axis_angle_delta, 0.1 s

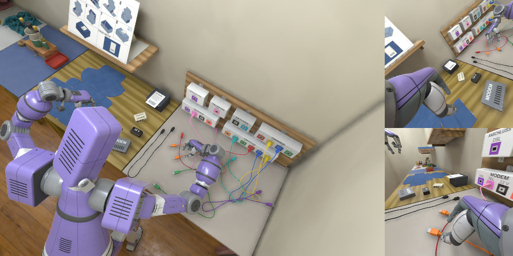R 475 -315 59, -34 48 -81, 81 59 0, 16, tips 15 25 124, 15 69 125, 6 43 74, -10 40 66. L 458 219 263, 0 -1 -100, -82 57 -1, 15, tips 15 -25 124, 15 -68 125, 6 -43 75, -10 -40 67. Base. Camera -61 -382 1251, 51 5 -86, 27 -96 10

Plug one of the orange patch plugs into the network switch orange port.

right position: -0.1 0.2 -0.9; rotation: -0.60 -0.14 -0.79 0.2; gripper: 1.6; thumb: 0.0 0.0 0.0; middle: 0.0 0.0 0.0; ring: 0.0 0.0 0.0
left position: 0.0 0.0 0.0; gripper: 1.6; thumb: 0.0 0.1 0.0; index: 0.1 0.0 0.0; middle: 0.0 0.0 0.0; ring: 0.0 0.0 0.0
base: 0.0 0.0 0.0
